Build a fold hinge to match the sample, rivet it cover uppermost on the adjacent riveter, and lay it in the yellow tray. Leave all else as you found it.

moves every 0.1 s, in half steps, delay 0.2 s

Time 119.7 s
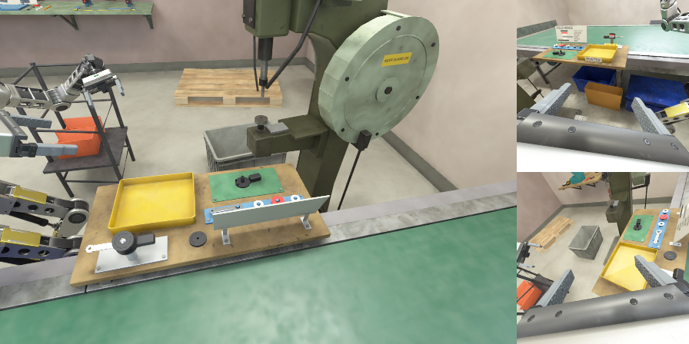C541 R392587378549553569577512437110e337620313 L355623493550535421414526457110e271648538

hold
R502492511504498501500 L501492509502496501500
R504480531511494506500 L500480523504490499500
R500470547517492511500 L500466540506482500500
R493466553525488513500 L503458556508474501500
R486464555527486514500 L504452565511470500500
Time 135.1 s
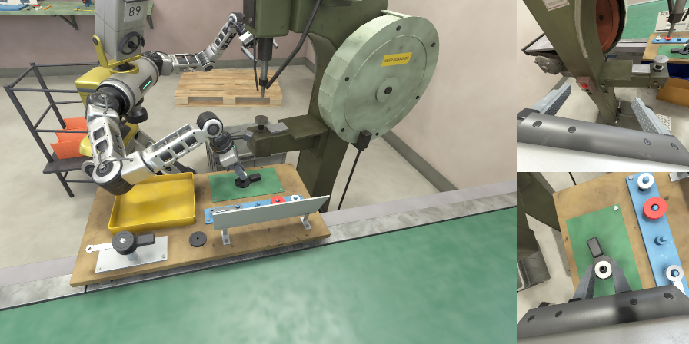C541 R490648420542590509520500402028e406624387 L509594562565548441424542451110e431622615

R501522503
R500524500
R500522500
R500520500
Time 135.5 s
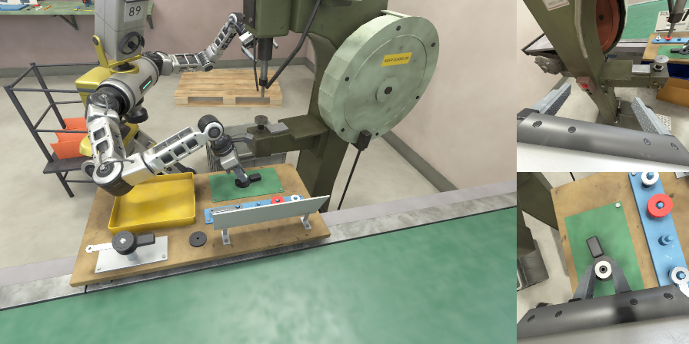C541 R491651420542590509521500402028e406625387 L509594562565548441424542451110e431622615

R500514500
R500506500500500500516
hold
hold
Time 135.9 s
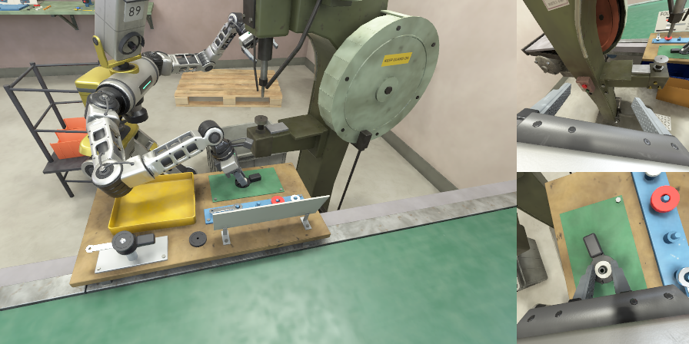C541 R491655420543590509521499402031e405626387 L509594562565548441424542451110e431622615

hold
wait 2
R500478500502500501500
R499458496
R495454468501502498500
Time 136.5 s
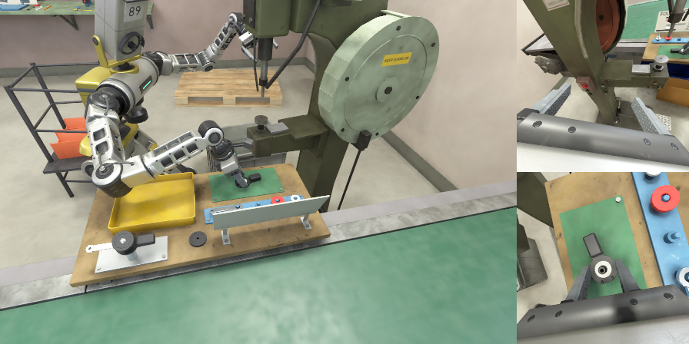C541 R491655420542590509521500402044e405626387 L509594562565548441424542451110e431622615

R488466438501508498500
R484480415500512500500
R483490407500512500500
R483494407500512500500
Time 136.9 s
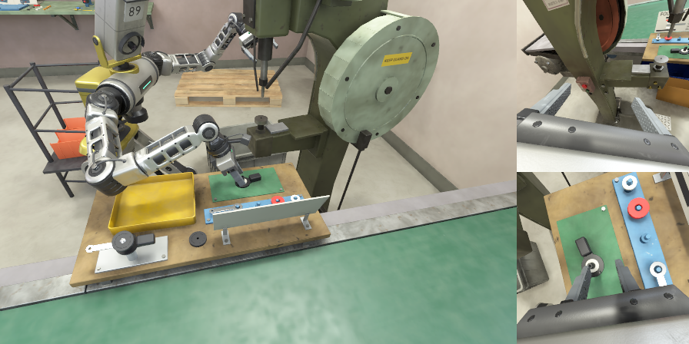C541 R489646411543590508517500401044e403623385 L509594562565548441424542451110e431622615

R485496414500512500500
R489498432500510500500
R493498455500506500500
R495498479
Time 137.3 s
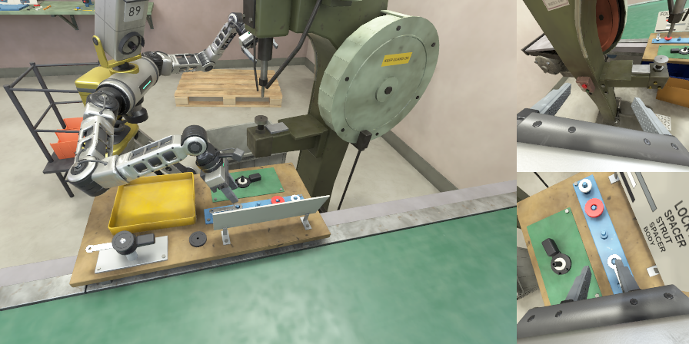C541 R485645391544590504508501400044e395620382 L509594562565548441424542451110e431622615

R498500493
hold
hold
R508516503
